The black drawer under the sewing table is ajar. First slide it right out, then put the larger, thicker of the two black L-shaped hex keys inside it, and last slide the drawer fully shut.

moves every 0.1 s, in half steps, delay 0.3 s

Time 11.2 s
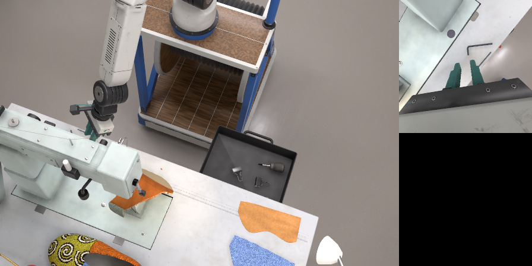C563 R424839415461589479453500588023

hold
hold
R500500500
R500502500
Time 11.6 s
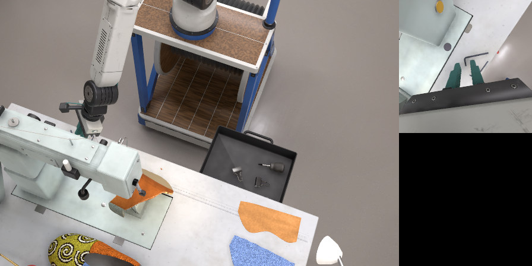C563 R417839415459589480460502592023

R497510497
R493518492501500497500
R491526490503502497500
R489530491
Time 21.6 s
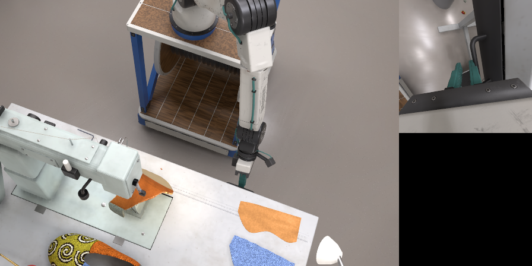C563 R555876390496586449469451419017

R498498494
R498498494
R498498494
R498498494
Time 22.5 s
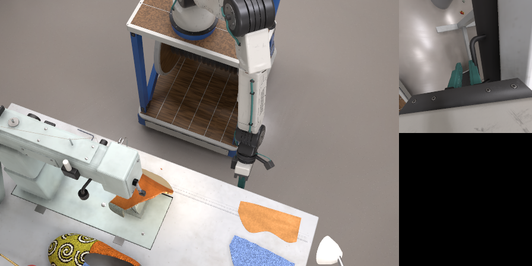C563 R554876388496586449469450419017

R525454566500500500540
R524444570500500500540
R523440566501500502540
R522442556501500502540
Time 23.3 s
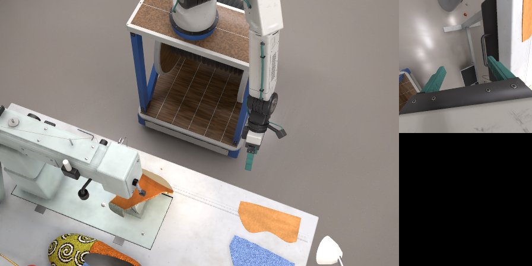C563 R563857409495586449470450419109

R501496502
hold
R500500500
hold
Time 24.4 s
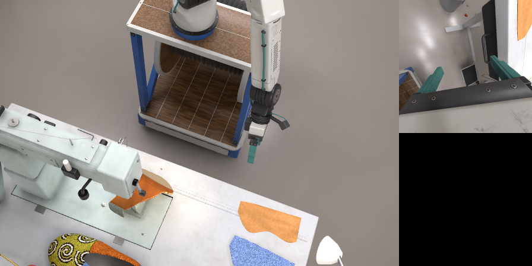C563 R564853413495586449470450419110

done
